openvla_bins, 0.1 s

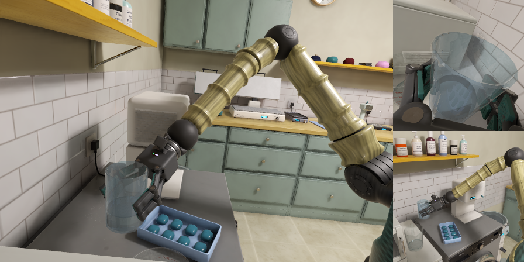R -150 145 477, -49 58 -65, -87 -23 45, 82. Camera 489, 10 -96 -27

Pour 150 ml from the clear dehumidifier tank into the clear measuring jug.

128 128 128 128 128 128 173
